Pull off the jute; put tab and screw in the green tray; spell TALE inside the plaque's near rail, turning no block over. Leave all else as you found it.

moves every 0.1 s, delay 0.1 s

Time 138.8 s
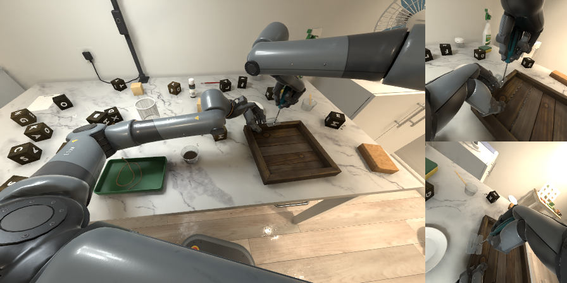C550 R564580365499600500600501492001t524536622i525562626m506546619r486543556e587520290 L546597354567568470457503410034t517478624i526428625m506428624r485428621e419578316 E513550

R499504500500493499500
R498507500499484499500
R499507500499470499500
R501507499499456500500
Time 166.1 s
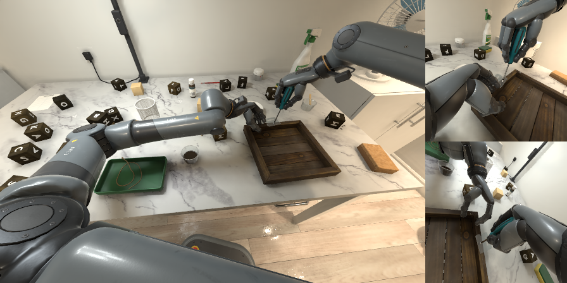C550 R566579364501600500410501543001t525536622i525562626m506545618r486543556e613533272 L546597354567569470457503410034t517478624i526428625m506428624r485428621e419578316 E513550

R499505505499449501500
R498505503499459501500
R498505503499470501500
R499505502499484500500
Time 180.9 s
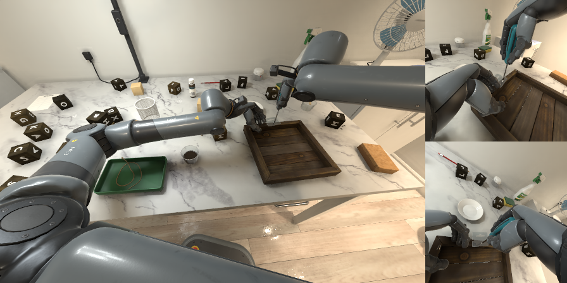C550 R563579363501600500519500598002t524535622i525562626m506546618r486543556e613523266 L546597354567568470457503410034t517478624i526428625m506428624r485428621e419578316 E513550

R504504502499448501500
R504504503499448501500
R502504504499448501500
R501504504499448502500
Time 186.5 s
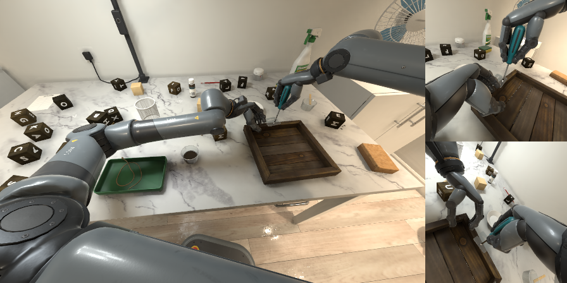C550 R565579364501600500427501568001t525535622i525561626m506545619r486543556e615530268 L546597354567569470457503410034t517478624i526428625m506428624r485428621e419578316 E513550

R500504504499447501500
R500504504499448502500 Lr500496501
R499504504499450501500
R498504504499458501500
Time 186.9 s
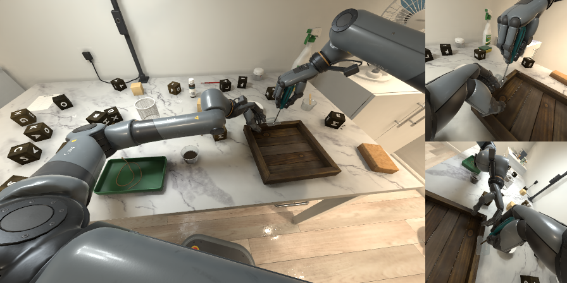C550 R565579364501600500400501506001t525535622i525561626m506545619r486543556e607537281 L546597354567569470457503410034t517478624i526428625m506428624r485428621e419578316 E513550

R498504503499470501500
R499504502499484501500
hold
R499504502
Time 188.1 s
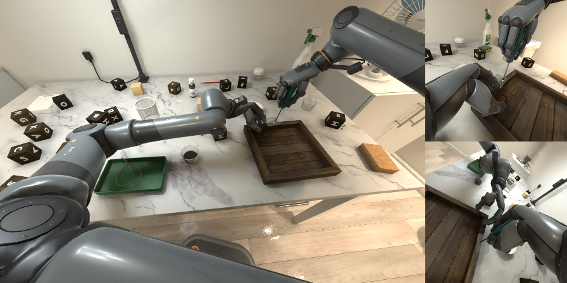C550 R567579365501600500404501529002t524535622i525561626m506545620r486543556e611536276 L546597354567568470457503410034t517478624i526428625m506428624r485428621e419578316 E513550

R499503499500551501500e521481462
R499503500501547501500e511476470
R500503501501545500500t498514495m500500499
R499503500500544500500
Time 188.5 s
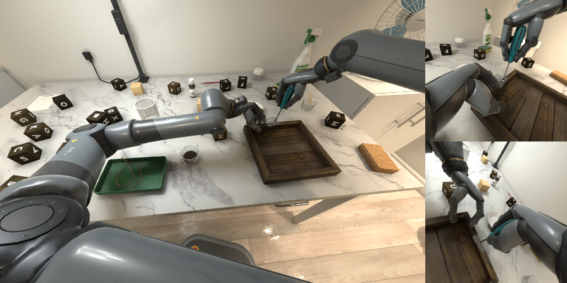C550 R566578364500600500447500585002t524535622i525561626m506546620r486543556e617527263 L546597354567568470457503410034t517478624i526428625m506428624r485427621e419578316 E513550

R499503501500545500500
R499503502500547499500
R499503502500549499500
R499503502500552499500e482490523
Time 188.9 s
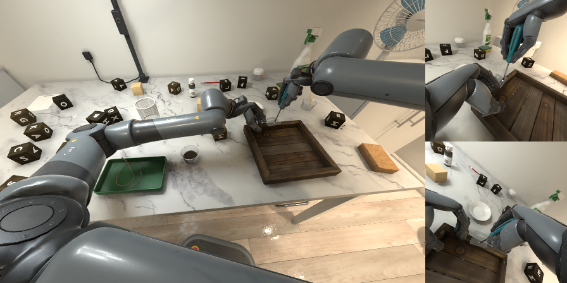C550 R565578364499600499514501599002t524535622i525562626m506546619r486543556e615524264 L546597354567568470457503410034t517478624i526428625m506428624r485427621e419578316 E513550

R499502503500554498500 Lr500497502
R500502504500555498500
R500502504499555498500e463492537
R500501503499555498500e457490536
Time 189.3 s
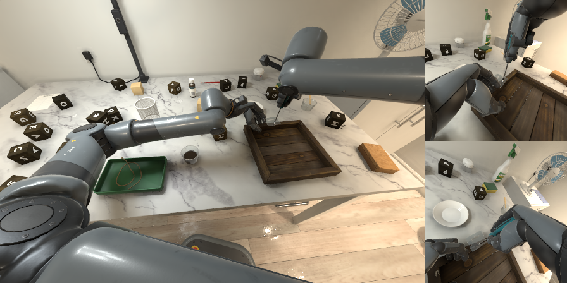C550 R565579364498600500581502558002t524535622i525561626m506546619r486543556e602520278 L546596354567569470457503410034t517478624i526428625m506428624r485428621e419578316 E513550

R500501503500553498500
R501501503500544498500e464500526 Lr500496501
R501500503499531498500e469495516
R501500502499516499500
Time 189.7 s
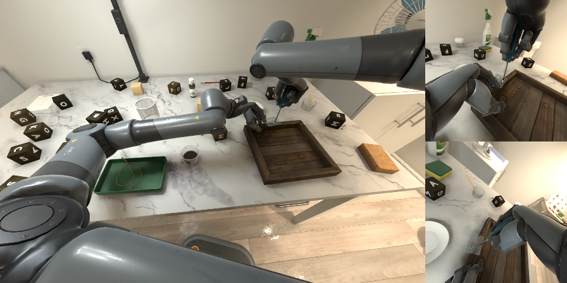C550 R564579365499600500600501497002t524535622i525561626m506546619r486543556e587518289 L546596353567568470457503410034t517478624i526428625m506428624r485428621e419578315 E513550

R501500502500505499500
R501501501500501499500t498511496i499486495m500501500
Rt497508498i499487496m500502501
R499502501500498500500
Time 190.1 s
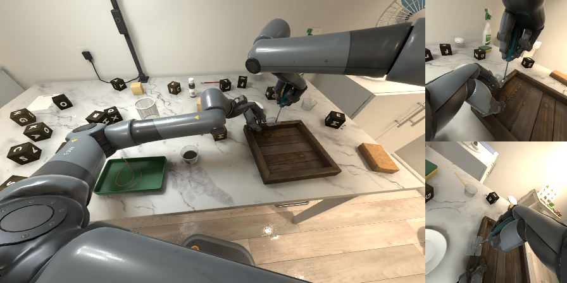C550 R565578365500600500600500492002t524535622i525562626m506546619r486543556e586518289 L546596353567568470457503410034t517478624i526428625m506428624r485428621e419578316 E513550

R496503500499492500500
R493504499499483499500
R495504499500468500500
R499504499500456501500t498511496i499486495m500501501
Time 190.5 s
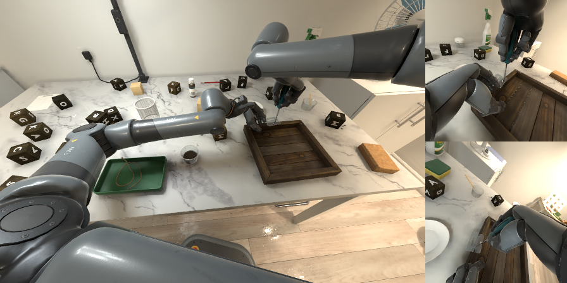C550 R562580364500600500598500520002t524535623i525562626m506546619r486543556e591517286 L547596353567568470457503410034t517478624i526428625m506428624r485428621e419578315 E513550

R501504498499450501500t498513496i498485495m500500501
R501504499499448501500t498514495i498484494m500499500
R501504500499448501500
R502504500499448502500
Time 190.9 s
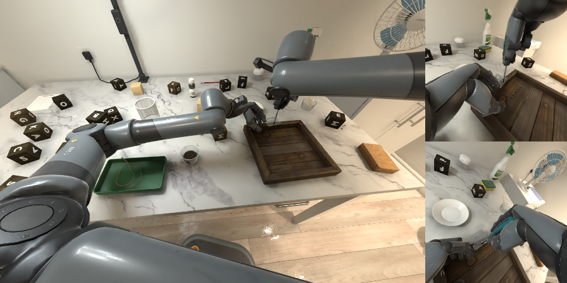C550 R562580364501600499557500582002t525535623i525561626m506545619r486543556e606519273 L546596354567568470457503410034t517478624i526428625m506428624r485428621e419578316 E513550

R503504500499448502500
R503505500500449502500
R503505501500449502500
R504504503499448501500
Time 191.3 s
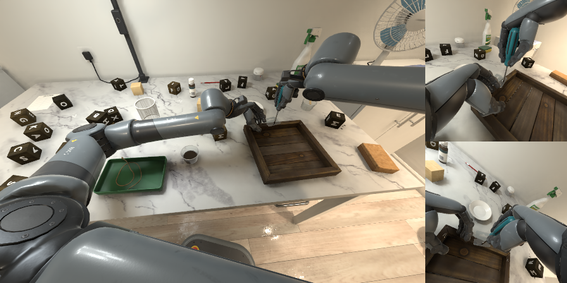C550 R563580363501600499483501598001t525535623i525561626m506545619r486543556e616524263 L546596354567568470457503410034t517478624i526428625m506428624r485427621e419578316 E513550

R505504504499448501500
R503504504500448502500
R502504504500448502500
R501504505499448502500
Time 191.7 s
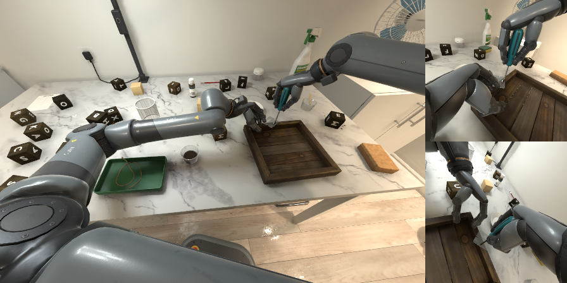C550 R564580364502600500419502558001t525535623i525561626m506545619r486543556e615531269 L546596354567569470457503410034t517478624i526428625m506428624r485427621e419578316 E513550

R500504505499448502500
R499504505500448502500
R499503505500450501500
R498503505499459501500
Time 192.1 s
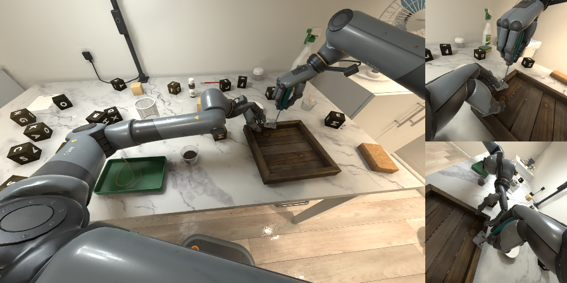C550 R565580364501600500401501486002t525535623i525561626m506545619r486543556e602539286 L546596354566569471457503410034t517478624i526428625m506428624r485428621e418578316 E513550

R497503504499471501500
R498503502500486501500
R499503502500496501500
hold
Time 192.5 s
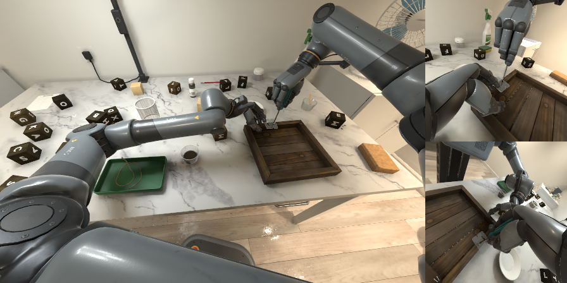C550 R564580365501600500408501461002t525535622i525561626m506545619r486543556e594540292 L546596354567568470457503410034t517478624i526428625m506428624r485428621e419578316 E513550

hold
R500499502
R500496501
R500494501t497512496i499486495m500501500 Lr500496502
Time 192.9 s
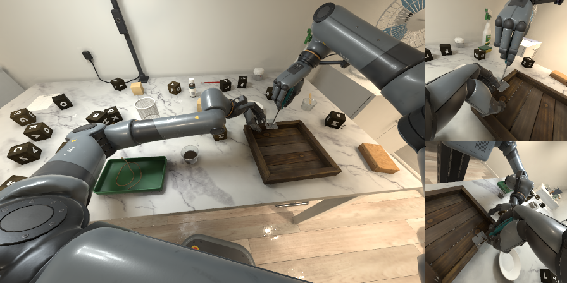C550 R564580365500600500408500461002t525535623i525561626m506545619r486543556e594540292 L546596353567568470457503410034t517478624i526428625m506428624r485428621e419578316 E513550

R501494501t497509497i499488496m500502501
R501496502
hold
R500501501
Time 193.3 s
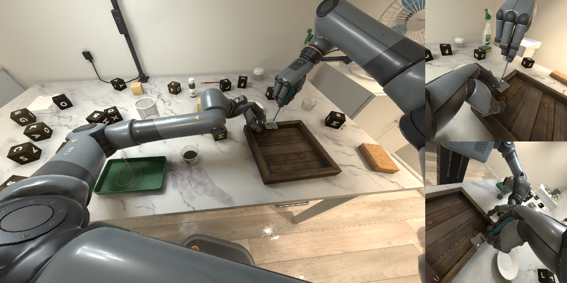C550 R564577365500600500408500461002t524535623i525562626m506546619r486543556e593539292 L546596353567568470457503410034t517478624i526428625m506428624r485428621e419578316 E513550

hold
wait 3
R501502502
hold
R501502502
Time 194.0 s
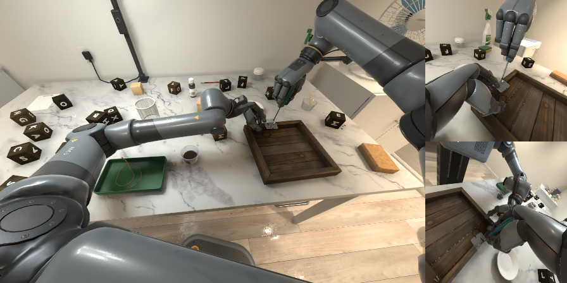C550 R564577365500600500408500461002t524535622i525562626m506546619r486543556e593539292 L546596354567568470457503410034t517478624i526428625m506428624r485428621e419578316 E513550

hold
hold
R506501501500508500500 Lr500495501
R510501501500518500500
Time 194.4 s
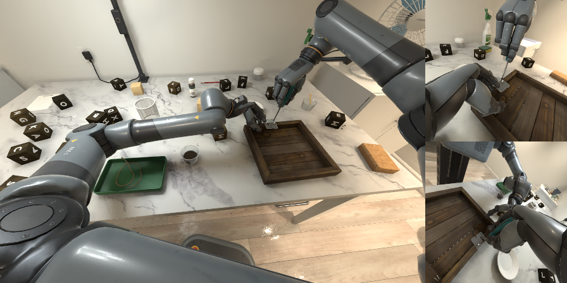C550 R565578365501600500406500465002t524535622i525562626m506546619r486543556e595539291 L547596353567568470457503410034t517478624i526428625m506428624r485428621e419578315 E513550

R509501500500533500500t497510497i499487496e535497472
R504501499500546500500t497509497e542492461
R501502498500553501500t498510497e541488453
R499501499501554501500t498512496i499486495m500501500
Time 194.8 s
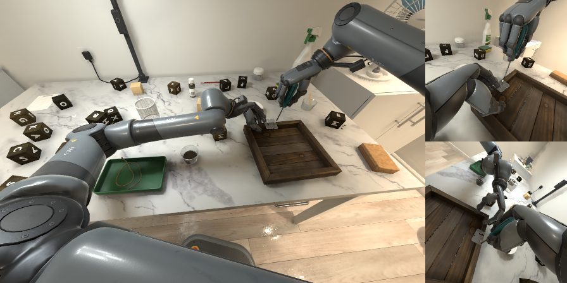C550 R567578364501600499404501527002t524535623i525562626m506546619r486543556e611536276 L546596353567568470457503410034t517478624i526428625m506428624r485428621e419578316 E513550

R499500499501551500500t498514496i498485495m500499500
R498501499501548500500t498515495e513479468
R498501500501545501500i498484495
R499500501501543500500m500499499 Lr500495502
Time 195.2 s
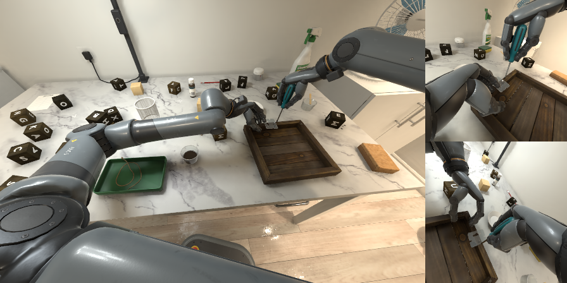C550 R567578364500600499446501584002t524536623i525562626m506546619r486543556e617528263 L546596353567568470457503410034t517478624i526428625m506428624r485427621e419578316 E513550

R499501501500544500500
R498501501500547500500e494489504
R498501502501549499500
R498500503501551498500
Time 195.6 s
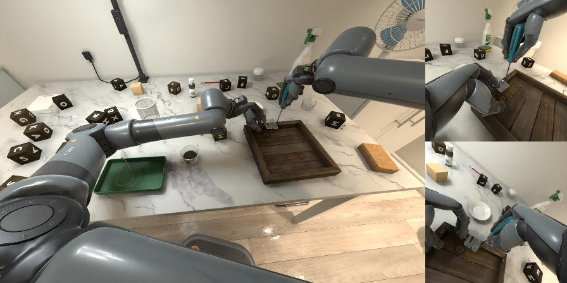C550 R566578363499600499513501599002t525536623i525562626m506546619r486543556e615524264 L546597353566569470457503410034t517478624i526428625m506428624r485428621e419578316 E513550

R498500503500553498500e476492531
R499500504500554498500
R499500504500554498500e463489536
R500500503500555499500e458490536
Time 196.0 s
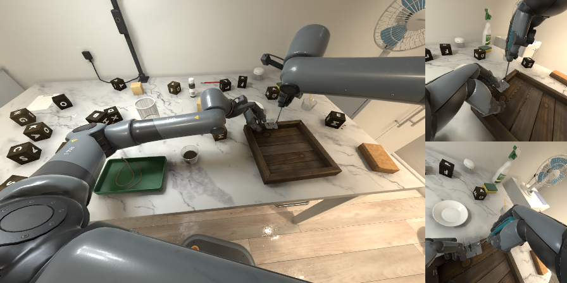C550 R565578364499600500580501560002t525536623i525562626m506546619r486543556e603520278 L546596353567569470457503410034t517478624i526428625m506428624r485428621e419578316 E513550

R499498503500554498500
R499499503499544498500e463500527
R500500503499532499500e469494517
R501500502499518500500 Lr500495502
